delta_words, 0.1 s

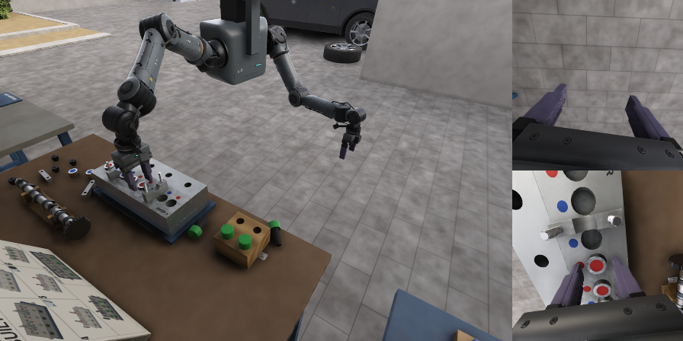R -352 550 651, 0 100 0, -56 0 -83, 47. L 487 794 1191, 0 100 0, 67 0 74, 94. Base. Camera 1526, 1 61 79, 100 -1 0

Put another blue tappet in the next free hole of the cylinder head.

R left 18 up 28 away 8 tipaway 0 L right 0 B500500500
